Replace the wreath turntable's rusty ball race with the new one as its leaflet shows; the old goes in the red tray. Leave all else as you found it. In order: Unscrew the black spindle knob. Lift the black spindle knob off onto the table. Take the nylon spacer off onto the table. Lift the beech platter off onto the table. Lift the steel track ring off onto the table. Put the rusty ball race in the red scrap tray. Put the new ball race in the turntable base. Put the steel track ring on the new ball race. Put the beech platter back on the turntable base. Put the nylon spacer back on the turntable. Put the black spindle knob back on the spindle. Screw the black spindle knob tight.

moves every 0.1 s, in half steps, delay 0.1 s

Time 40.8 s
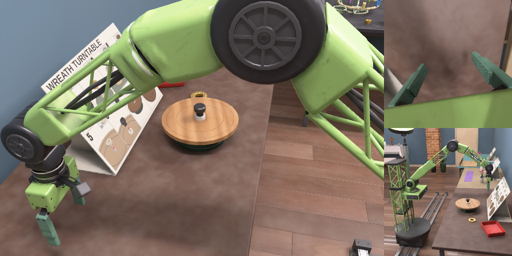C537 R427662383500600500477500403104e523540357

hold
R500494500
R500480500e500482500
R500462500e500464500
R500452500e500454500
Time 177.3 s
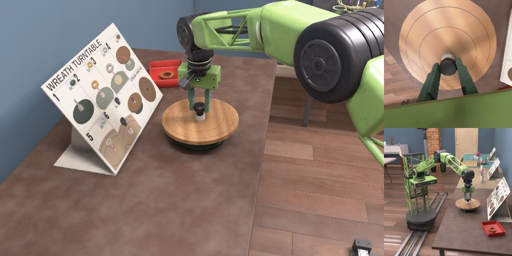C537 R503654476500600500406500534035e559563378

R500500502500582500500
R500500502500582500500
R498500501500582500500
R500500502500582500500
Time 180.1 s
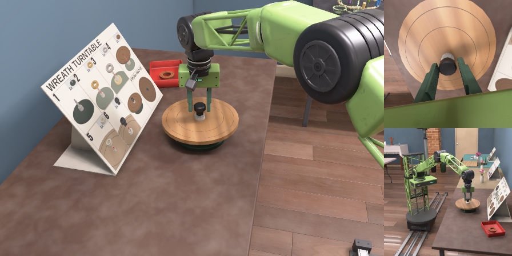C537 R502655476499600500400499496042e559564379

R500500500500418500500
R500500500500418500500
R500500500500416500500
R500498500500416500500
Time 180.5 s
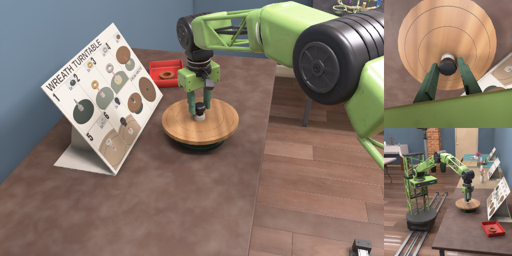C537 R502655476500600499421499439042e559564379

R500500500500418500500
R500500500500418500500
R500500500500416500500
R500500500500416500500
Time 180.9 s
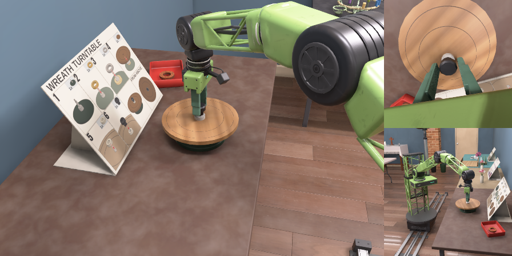C537 R503655476500600499471499404042e559565379

R500500500500418500500
R500498500500418500500
R500500500500418500500
R500500500500418502500
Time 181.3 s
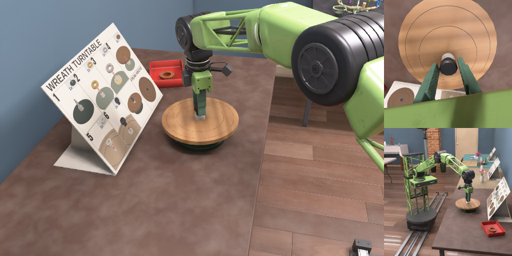C537 R503655476501600499532499405042e558565379

R500500500500416502500
R500500500500416500500
R500500500502418500500
R500500500500418500500
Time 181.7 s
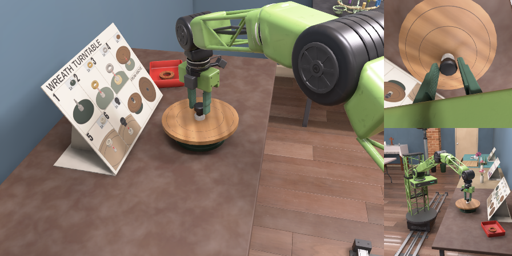C537 R502655476501600500581499441042e559565379

R500500500500418500500
R500502500500418500500
R500500500500436500500
R500500500500468500460
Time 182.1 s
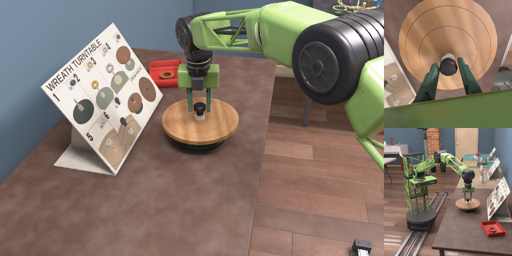C537 R503655476501600500600499497042e558564379

R500502500500490500460
R500498500500496500462
R500498500500518500500
R500498500500552500500
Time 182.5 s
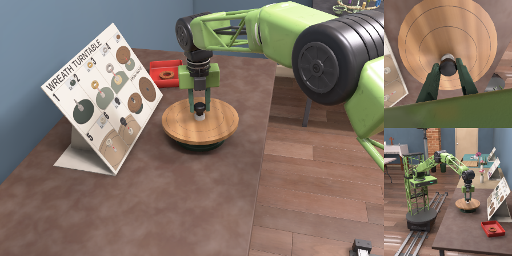C537 R503655476501600500600499505035e558564379

R500498500500576500500
R500498500500582500500
R500498500500582500500
R498498500500582500500
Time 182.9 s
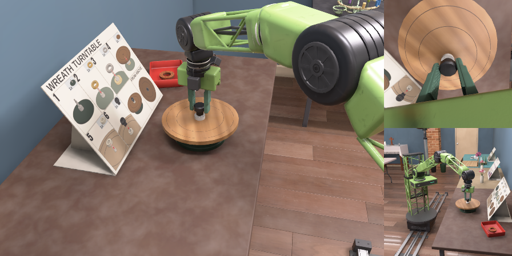C537 R503655476501600500588499453035e559564379

R498498500500582500500
R498498500500582500500
R500498500500582500500
R500498500500582500500
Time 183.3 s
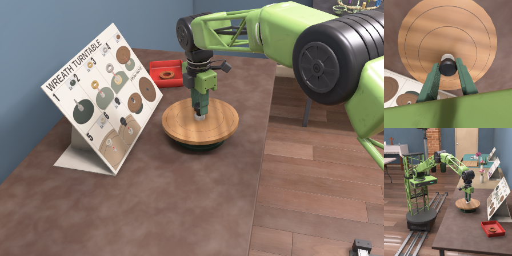C537 R503655476500600499545499411035e559564379

R498498500500582500500
R498498500500582500500
R498498500500582500500
R498498500500582500500
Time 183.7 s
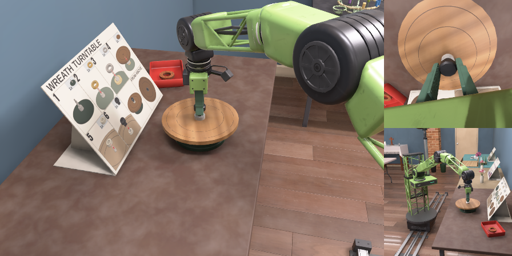C537 R503655476500600499486499401035e559564379

R498498501500582500500
R498498501500582500500
R498498501500582500500
R498498501500582500500
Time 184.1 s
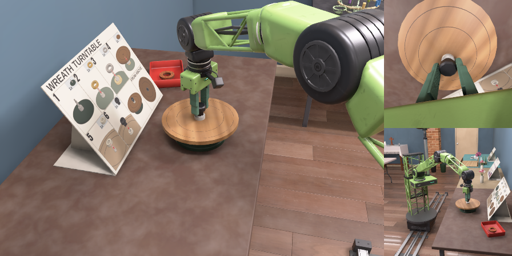C537 R503655476500600500432499427035e559564379

R498498501500580500500
R498498501498580500500
R498498501498582500500
R498498501500582500500
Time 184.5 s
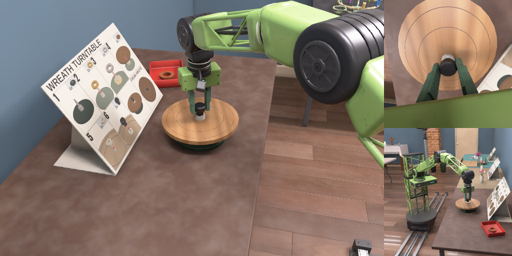C537 R503655476500600499402500478035e559564379

R500498502500582500500
R500498502500582500500
R500498502500582500500
R500498502500582500500
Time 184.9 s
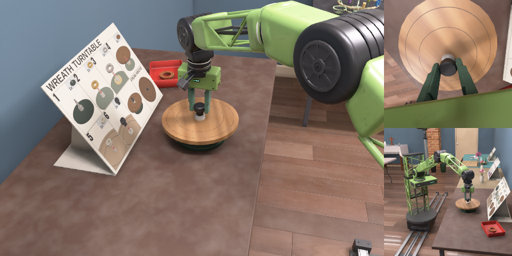C537 R503655476499600500408499538035e559564379

R500498502500582500500
R500498502500582500500
R500498502500582500500
R500498502500582500500
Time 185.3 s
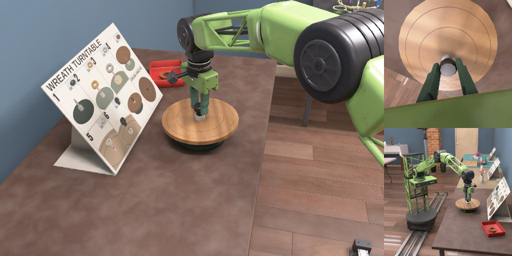C537 R502655476499600500446499584035e559564378

R500498502500582498500
R500498502500582500500
R500498500500582500500
R500498500500560500500
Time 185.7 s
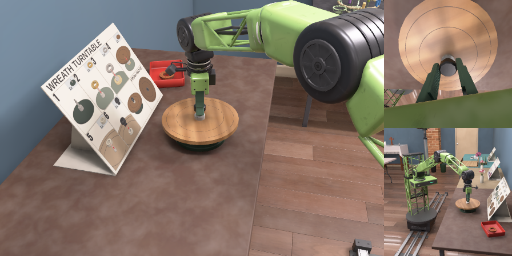C537 R502655476500600501504499600035e559563378

R500498500500528500500
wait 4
R500496500
hold
hold
R500496500500498500510
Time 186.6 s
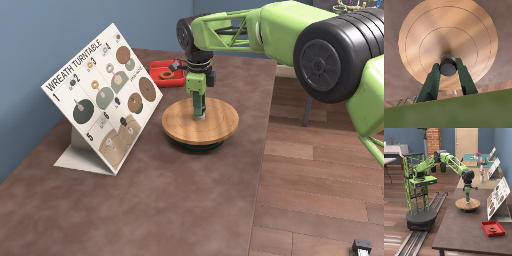C537 R502655476500600501524499597035e559563378

R500496500500490500507
R500498500500462500500
R500502500500434500500
R500500500500420500500
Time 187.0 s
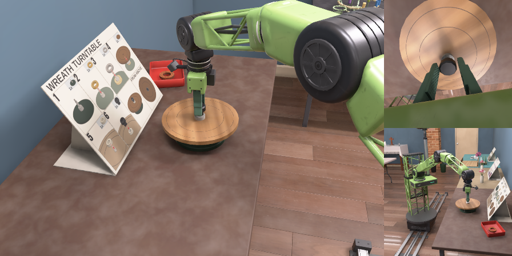C537 R502654476500600501512499599042e559563378

R500500500500418500500
R500500500500418500500
R500502500500416500500
R500500500500416500500
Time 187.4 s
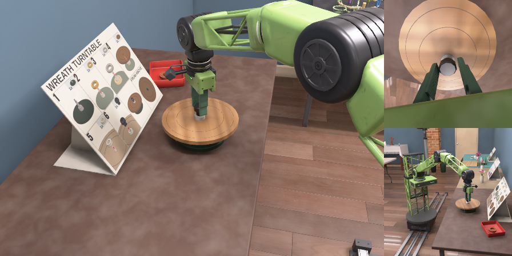C537 R502655476499600501454499589042e559563378

R500500500500418500500
R500500500500418500500
R500500498500418500500
R500500498500416500500
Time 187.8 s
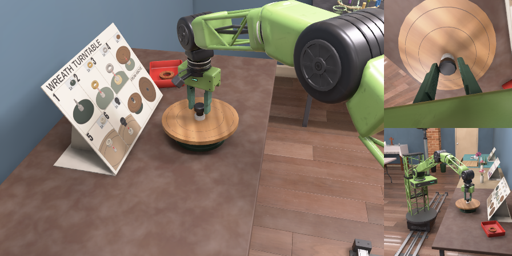C537 R502655476499600500411499545042e559564378

R500500500500416500500
R500500500500418500500
R500502500500418500500
R500498500500416500500
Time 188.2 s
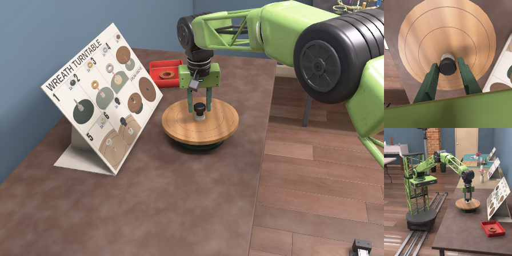C537 R502655476499600500401499485042e559564379

R500500500500416500500
R500500500500418500500
R500498500500418500500
R500500500500418500500
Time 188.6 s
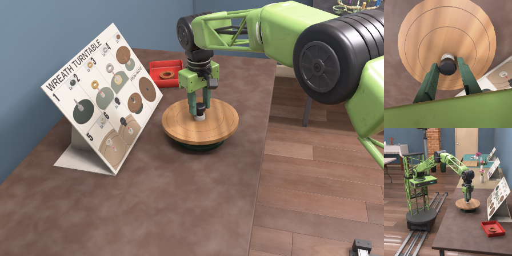C537 R502655476500600499428499430042e559564379

R500500500500418500500
R500500500500416500500
R500500500500416500500
R500500500500418500500
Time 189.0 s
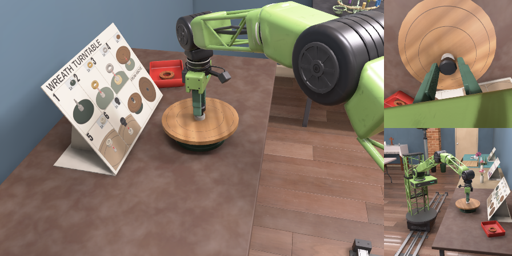C537 R502655476500600499482499402042e559565379

R500498500500418500500
R500500500500416500500
R500500500500416500500
R500500500500418500500
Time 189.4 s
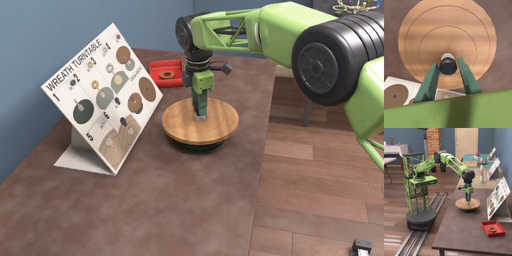C537 R503655476501600499542499409042e558565379

R500500500500418502500
R500500500500418502500
R500500500502418500500
R500500500502416500500
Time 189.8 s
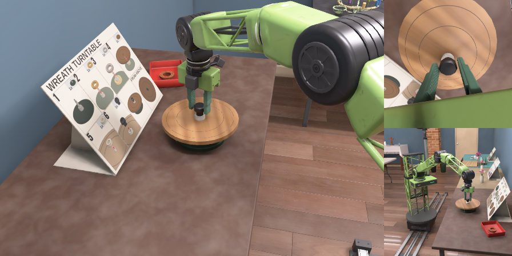C537 R503655476500600499587499450042e559564379

R500498500500418500500
R500502502500444500500
R500502500500474500460
R500500500500492500460
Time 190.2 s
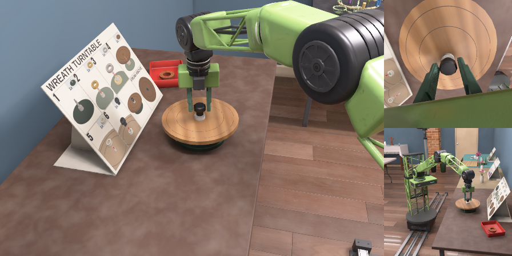C537 R502655476501600500600499502042e559564378

R500500500500498500462
R500500500500524500500
R500500500500558500500
R500500500500578500500
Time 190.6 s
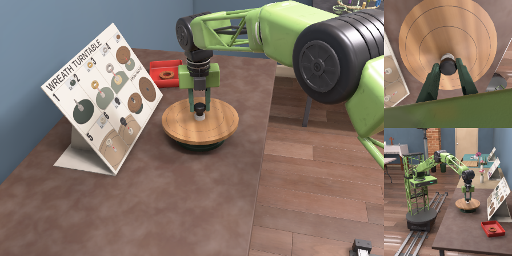C537 R503655476501600500600499500035e559564378

R498500500500584500500
R498500500500582500500
R500500500500582500500
R500500500500582500500
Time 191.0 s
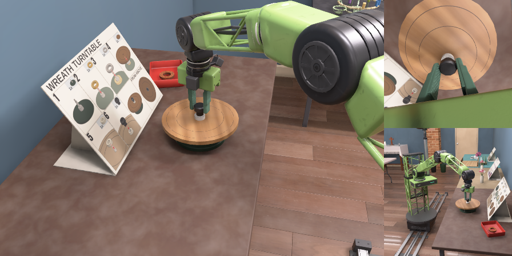C537 R503655476501600500583500444035e559564378

R500500500500582500500
R498500500500582500500
R498500500500582500500
R498500500500582500500
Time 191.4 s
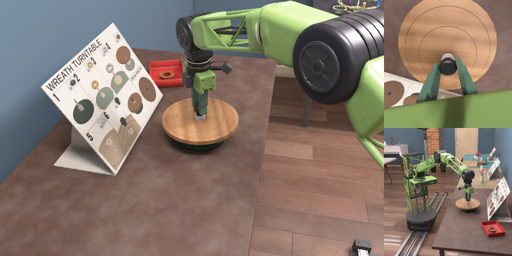C537 R503655476500600500536500407035e559564379

R498500500500582500500
R498500500500582500500
R498500500500582500500
R498500500500582500500
